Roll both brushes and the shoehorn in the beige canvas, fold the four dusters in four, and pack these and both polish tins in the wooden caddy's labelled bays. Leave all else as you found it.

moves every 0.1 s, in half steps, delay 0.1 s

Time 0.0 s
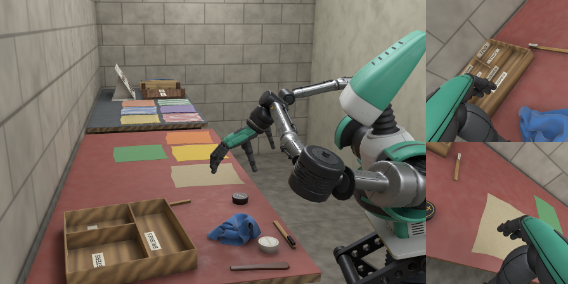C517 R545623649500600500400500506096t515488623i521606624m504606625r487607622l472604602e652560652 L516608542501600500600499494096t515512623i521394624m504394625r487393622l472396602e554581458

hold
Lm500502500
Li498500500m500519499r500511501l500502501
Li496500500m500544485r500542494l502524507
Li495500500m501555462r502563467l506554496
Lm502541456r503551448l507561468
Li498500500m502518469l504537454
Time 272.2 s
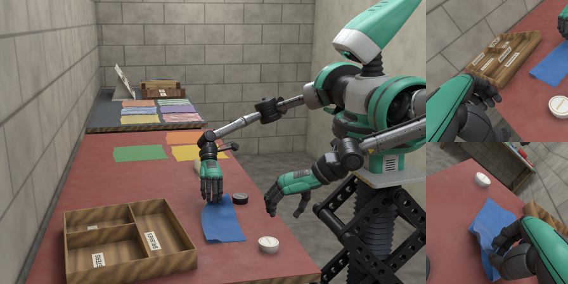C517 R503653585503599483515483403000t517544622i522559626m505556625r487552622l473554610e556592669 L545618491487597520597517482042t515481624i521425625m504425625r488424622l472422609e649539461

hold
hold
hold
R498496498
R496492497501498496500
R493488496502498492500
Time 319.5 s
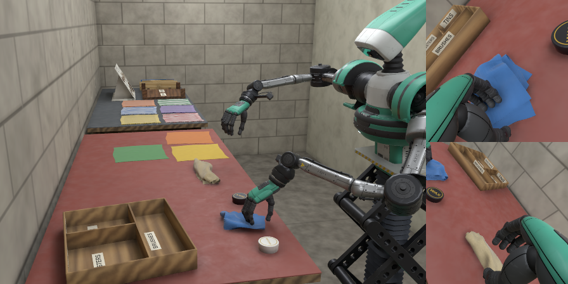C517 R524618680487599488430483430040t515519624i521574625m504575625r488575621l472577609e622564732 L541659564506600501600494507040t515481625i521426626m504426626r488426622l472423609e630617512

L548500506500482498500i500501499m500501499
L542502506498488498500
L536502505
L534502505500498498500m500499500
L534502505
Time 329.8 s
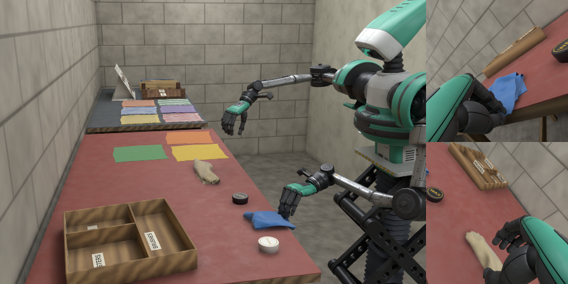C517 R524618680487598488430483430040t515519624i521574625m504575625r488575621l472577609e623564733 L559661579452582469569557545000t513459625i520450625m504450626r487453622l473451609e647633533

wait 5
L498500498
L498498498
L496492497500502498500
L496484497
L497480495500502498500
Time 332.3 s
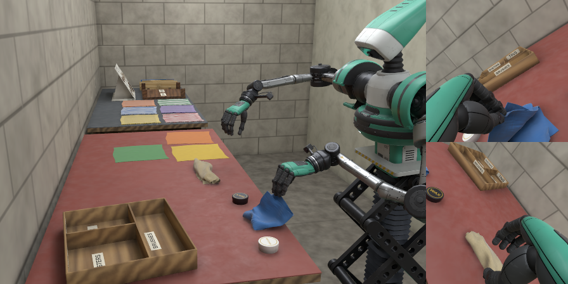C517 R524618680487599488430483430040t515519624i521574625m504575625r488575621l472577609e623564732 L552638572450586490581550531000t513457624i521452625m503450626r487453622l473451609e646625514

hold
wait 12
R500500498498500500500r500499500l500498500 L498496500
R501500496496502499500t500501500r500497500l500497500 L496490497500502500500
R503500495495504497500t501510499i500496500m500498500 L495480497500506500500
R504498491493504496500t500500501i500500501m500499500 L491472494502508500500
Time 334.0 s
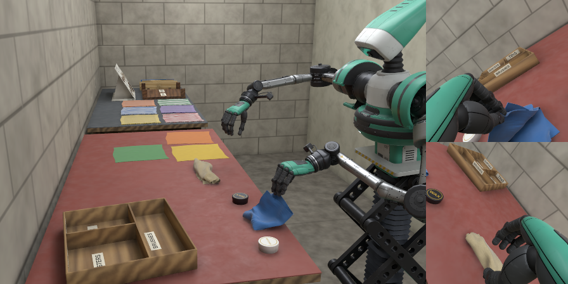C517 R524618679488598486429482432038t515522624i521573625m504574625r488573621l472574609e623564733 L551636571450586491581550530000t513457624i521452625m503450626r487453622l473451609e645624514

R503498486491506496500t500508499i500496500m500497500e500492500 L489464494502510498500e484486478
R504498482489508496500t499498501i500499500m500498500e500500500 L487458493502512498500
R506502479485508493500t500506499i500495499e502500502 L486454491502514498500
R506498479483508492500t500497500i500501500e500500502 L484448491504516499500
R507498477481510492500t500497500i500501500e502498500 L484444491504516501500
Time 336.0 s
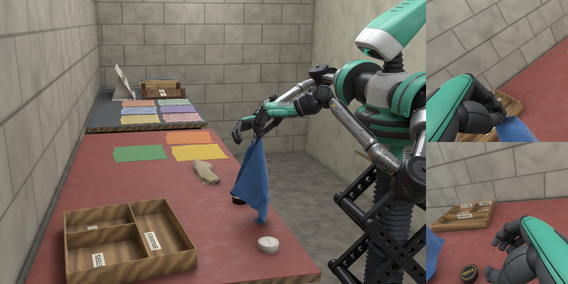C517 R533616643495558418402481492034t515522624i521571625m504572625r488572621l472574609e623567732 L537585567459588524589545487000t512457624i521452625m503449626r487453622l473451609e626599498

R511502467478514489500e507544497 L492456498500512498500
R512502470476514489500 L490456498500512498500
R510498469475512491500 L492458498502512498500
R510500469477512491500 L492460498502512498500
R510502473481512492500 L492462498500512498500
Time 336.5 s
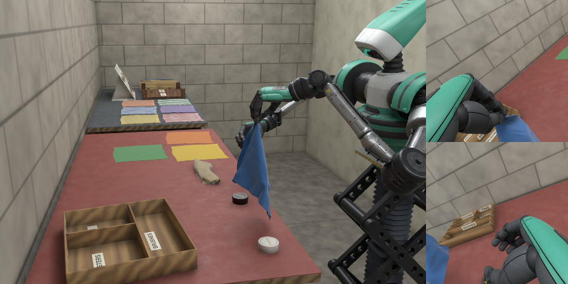C517 R536616634489540409401490508034t515522624i521571625m504572625r488572621l472574609e625578732 L535573567464588529587543478000t512457624i521453625m503449626r487453622l473451609e620593498

R509500475483510492500 L492464498500512500500
R507500477485508493500 L494468499500510500500
R506500479485506493500 L494472501500508498500
R506500483487506495500 L496476501502506498500
R505502487491506496500 L496480499502506500500
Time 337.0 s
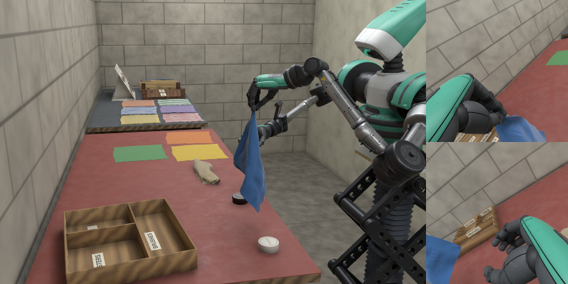C517 R538616628484527405401498516034t515522624i521571625m504572625r488572621l472574609e626587729 L533565567468589533586542470000t512457624i521453625m503449626r487453622l473451609e615589500

R504500493495504497500e498506498 L498486498500504500500
R503500495496502499500e496498499 L498490500500502500500
Re498498500 L500496500500502500500
L500498500
hold
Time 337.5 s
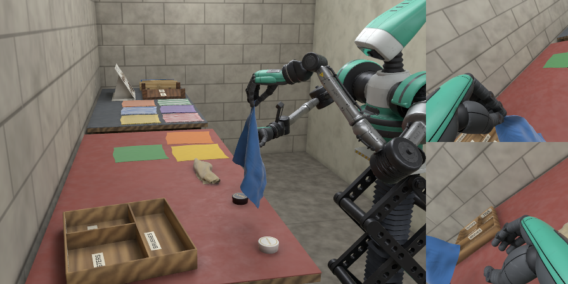C517 R538616627482524405402500518034t515522624i521571625m504572625r488572621l472574609e626588729 L532563567469589534585542468000t512457624i521453625m503449626r487453622l473451609e614588500

hold
hold
hold
hold
hold
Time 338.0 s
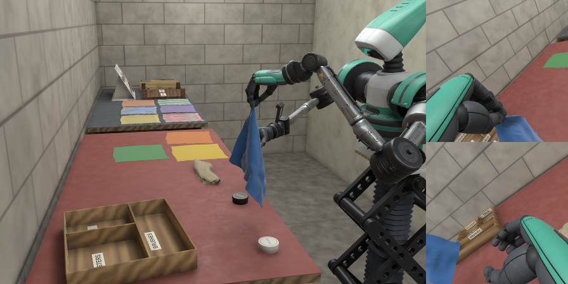C517 R538616627482524405402500518034t515522624i521571625m504572625r488572621l472574609e626588729 L532563567469589534585542468000t512457624i521453625m503449626r487453622l473451609e614588500

hold
hold
hold
hold
hold
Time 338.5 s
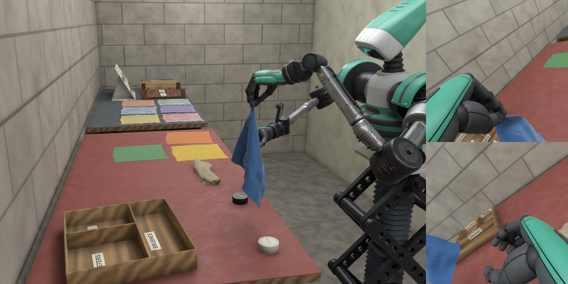C517 R538616627482524405402500518034t515522624i521571625m504572625r488572621l472574609e626588729 L532563567469589534585542468000t512457624i521453625m503449626r487453622l473451609e614588500

hold
hold
hold
hold
hold
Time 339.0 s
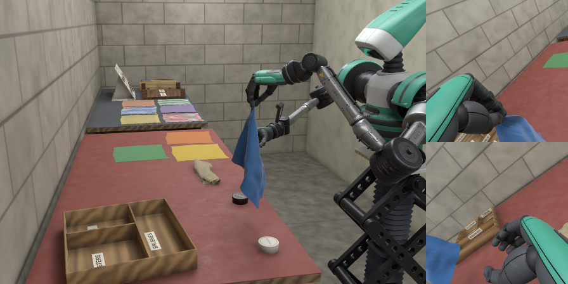C517 R538616627482524405402500518034t515522624i521571625m504572625r488572621l472574609e626588729 L532563567469589534585542468000t512457624i521453625m503449626r487453622l473451609e614588500

hold
hold
hold
hold
hold
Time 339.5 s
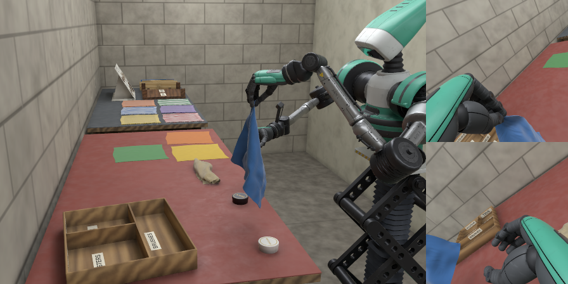C517 R538616627482524405402500518034t515522624i521571625m504572625r488572621l472574609e626588729 L532563567469589534585542468000t512457624i521453625m503449626r487453622l473451609e614588500

hold
hold
hold
hold
hold
hold
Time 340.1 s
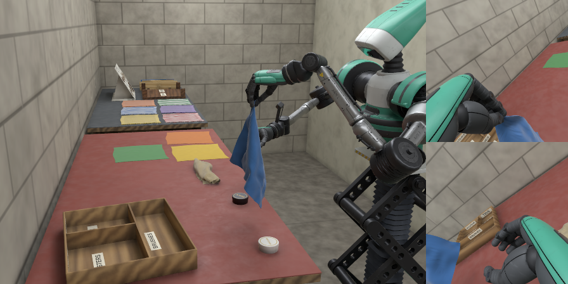C517 R538616627482524405402500518034t515522624i521571625m504572625r488572621l472574609e626588729 L532563567469589534585542468000t512457624i521453625m503449626r487453622l473451609e614588500

hold
hold
hold
hold
hold
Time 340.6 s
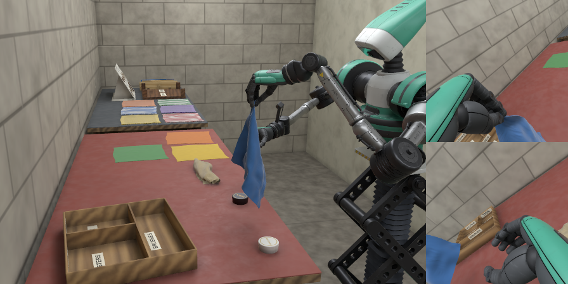C517 R538616627482524405402500518034t515522624i521571625m504572625r488572621l472574609e626588729 L532563567469589534585542468000t512457624i521453625m503449626r487453622l473451609e614588500

hold
hold
R499498496498498498500 L502498500500502500500
R496498491498496498500 L502498500500506500500
R492500488496492497500 L500500502500508500500
R491500484497488495500 L500500502500510500500
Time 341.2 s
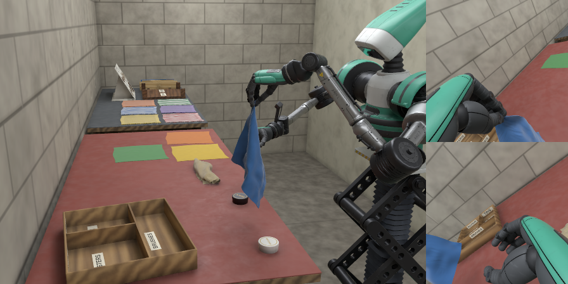C517 R537616625486523404401501515034t515522624i521571625m504572625r488572621l472574609e624588728 L533563567470589535584542465000t512457624i521453625m503449626r487453622l473451609e614588501

R490498480495486495500 L502500502500514500500
R488498477493486494500 L502500500500518500500
R487500475493484493500 L502500500500518500500
R485500474495482493500 L502500502500518500500
R485500474495482493500e469512483 L500500502500518500500
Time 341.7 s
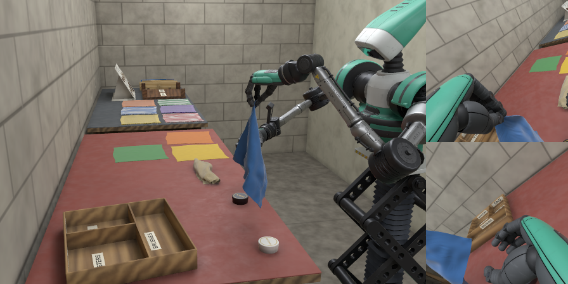C517 R534615619501518402400508500034t515522624i521571625m504572625r488572621l472574609e615589725 L533563568476589539577542453000t512457624i521453625m503449626r487453622l473451609e613589501

R487500475493484493500 L500498502500518500500
R487502475493484493500 L502498502500518500500
R487498475495484495500 L502498502500518500500
R487500475495484495500e477528471 L502500500500518500500
R487500475493484493500 L502500500500518500500
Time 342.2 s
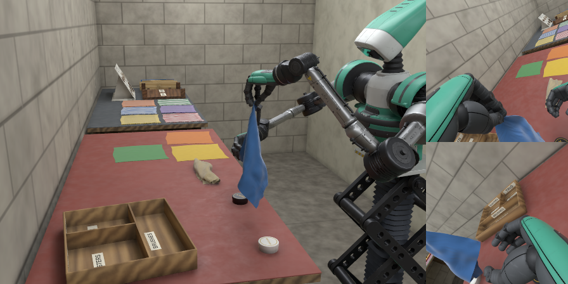C517 R531615611518511402402513483034t515522624i521571625m504572625r488572621l472574609e608596718 L534563569483589543568542440000t512457624i521453625m503449626r487453622l473451609e611588504

R487500475493484493500 L502500502500518500500
R485500474493482494500 L501498504500518500500
R485500474493482494500 L502498502500518500500
R487500475495484493500 L502500502500518500500
R488500477495488495500 L502500502500516500500
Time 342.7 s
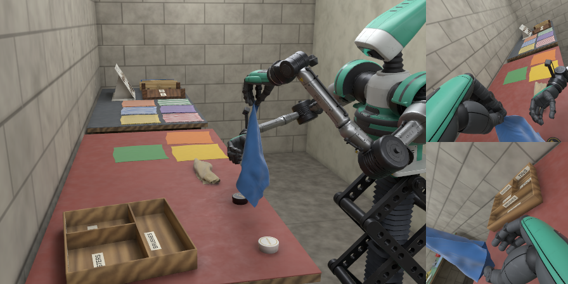C517 R528615604535503406408518467034t515522624i521571625m504572625r488572621l472574609e601602709 L534563570490589545557542429000t512457624i521453625m503449626r487453622l473451609e608588506

R491500482495490495500 L502500502500512500500
R495500487497492495500 L502500500500508500500
R496498491498494498500 L500498500500506500500
L500498500
R500498498
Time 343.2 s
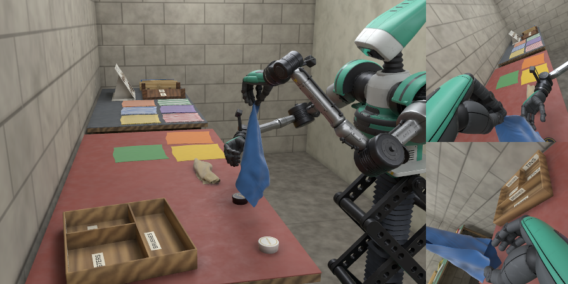C517 R526615601541500409411520460034t515522624i521571625m504572625r488572621l472574609e597604704 L534563570493589546551542425000t512457624i521453625m503449626r487453622l473451609e606587508

hold
hold
R500500500
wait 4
R503500496
R504500491t500501500i500499500m500499500r500499500l500499500
R508500483t500505500i500498500
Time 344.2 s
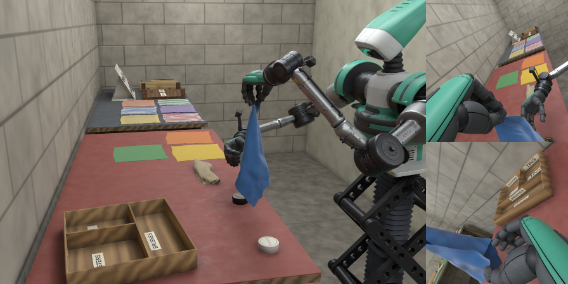C517 R527615601541500409411520460034t515522624i521571625m504572625r488572621l472574609e597604703 L534563570493589546551542425000t512457624i521453625m503449626r487453622l473451609e606587508

R510500480t500501500i500499500m500499500r500498500l500498500
R511502476t500504500i500498500m500499500
R511502474t501510498i500494499m500497500r500498500l500498500
R511500474t500500501i501500500m500501500
R511500478t500506499i500497500m500498500r500498500l500498500
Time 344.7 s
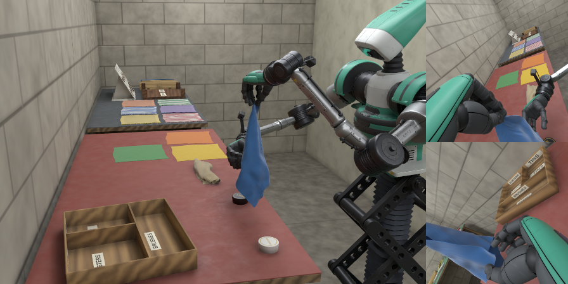C517 R529616594541500409411520460023t516530623i521566625m504569625r488569621l472572609e596606701 L534563570493589546551542425000t512457624i521453625m503449626r487453622l473451609e606587508

R509502484t499496501i500501501
R506500489t500503499i500499500m500499500
R503500495t500496500i500501500m500499500
Rt500497500
Rt500496501
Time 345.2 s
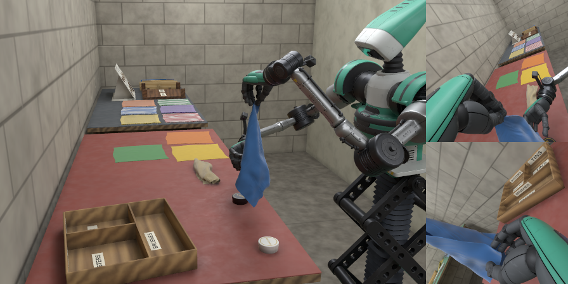C517 R531616591541500409411520460024t515529624i521567625m504568625r488568621l472570609e596606700 L534563570493589546551542425000t512457624i521453625m503449626r487453622l473451609e606587508

Rr500497500l500497500
Rt500505499i500497499m500499500
Rt500502500i500498500r500499500
Rt500505499r500499500
Rt501512497i500495499m500497499
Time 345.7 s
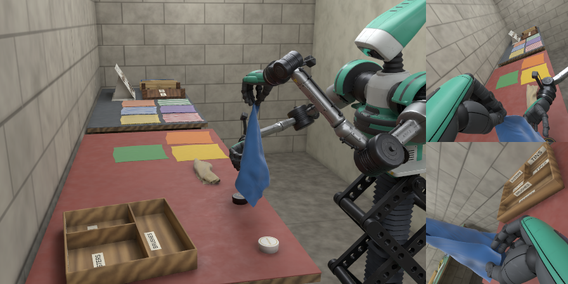C517 R531616591541500409411520460022t515529624i521566625m504567625r488566621l472567609e596606700 L534563570493589546551542425000t512457624i521453625m503449626r487453622l473451609e606587508

Rt500499500i500501500m500501500
Rt501506499i500496499m500498500
Rt499493502i500502501m500499501
Rt500498502i500498501m500496501r500498500l500497500
Rt500499500i500501500m500500501
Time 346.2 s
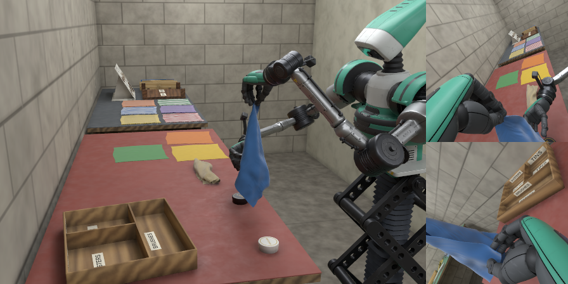C517 R531616591541500409411520460018t515531624i521564625m504564625r488564621l472567609e596606700 L534563570493589546551542425000t512457624i521453625m503449626r487453622l473451609e606587508

Rt501511497i500495499m500498499
Rt499500500i500499500m500498500
Rt499500501i500497501m500496500r500497500l500497500
Rt500499501i499500500m500498500r500495500l500495500
Rt500499501i500499500m500498500r500499500l501498500
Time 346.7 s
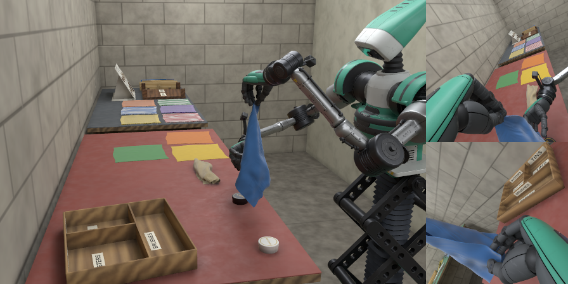C517 R531616591541500409411520460011t515535624i521560625m504561625r488560621l472562609e596606700 L534563570493589546551542425000t512457624i521453625m503449626r487453622l473451609e606587508

Rt501505499i500496499m500498499r500495500l501496500
Rt501511496i500493498m500496498r500498500l500499500
Rt500501500i500497500m500497500l500499500
Rt500504499i500499500m500499500r500498500l500498500
Rt501511496i500495498m500498499l500497500
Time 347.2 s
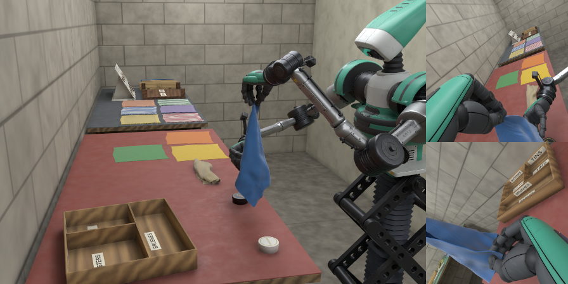C517 R531616591541500409411520460002t515540623i521556625m504557625r488557621l472559609e596606700 L534563570493589546551542425000t512457624i521453625m503449626r487453622l473451609e606587508

Rt502521491i499490496m500495498r500497500l500496500
Rt502517492
Rt502517492
Rt502517492i500489496m500496499r500499500
Rt503518492r500499500
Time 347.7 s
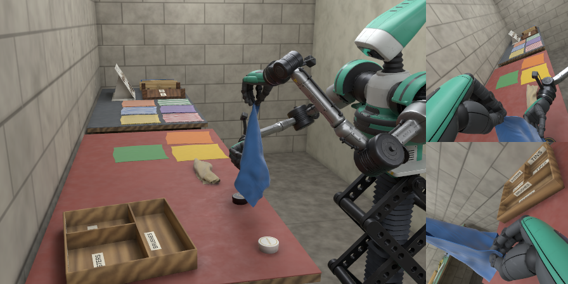C517 R531616591541500409411520460000t515544622i520557625m504555624r488554621l472555609e596606700 L534563570493589546551542425000t512457624i521453625m503449626r487453622l473451609e606587508

Ri500488496r500498500l500499500
Rm501496498
Rt502518492l500499500
Ri499487495
Rl500499500
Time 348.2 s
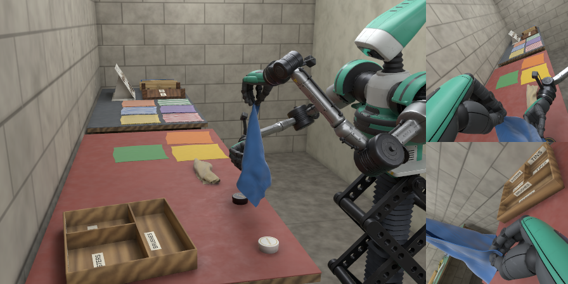C517 R531616591541500409411520460000t515545622i521556625m504554624r488552621l472554609e596606700 L534563570493589546551542425000t512457624i521453625m503449626r487453622l473451609e606587508

Rm500495498r500499500
hold
hold
hold
hold
hold
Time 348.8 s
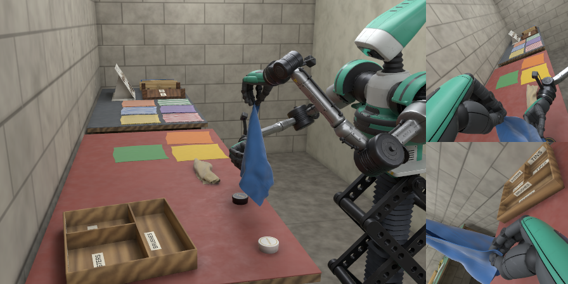C517 R531616591541500409411520460000t515545622i522556625m504554624r488551621l472553609e596606700 L534563570493589546551542425000t512457624i521453625m503449626r487453622l473451609e606587508

hold
hold
hold
hold
hold
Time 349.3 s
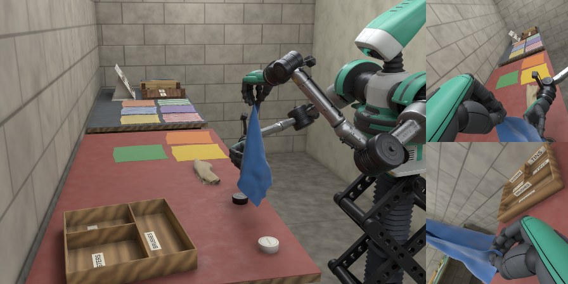C517 R531616591541500409411520460000t515545622i522556625m504554624r488551621l472553609e596606700 L534563570493589546551542425000t512457624i521453625m503449626r487453622l473451609e606587508

hold
hold
hold
hold
hold
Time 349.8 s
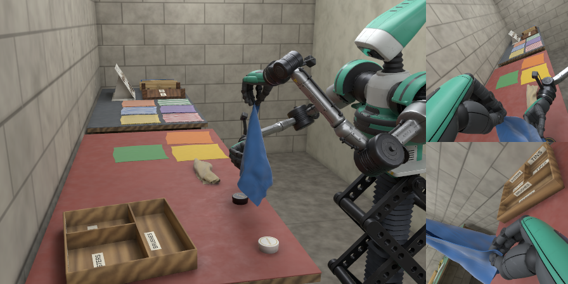C517 R531616591541500409411520460000t515545622i522556625m504554624r488551621l472553609e596606700 L534563570493589546551542425000t512457624i521453625m503449626r487453622l473451609e606587508

hold
hold
hold
R500498500502500502500 L500500498
R498496500504500503500 L501502496500498498500
R498494500507500506500e490480508 L500502492500494498500
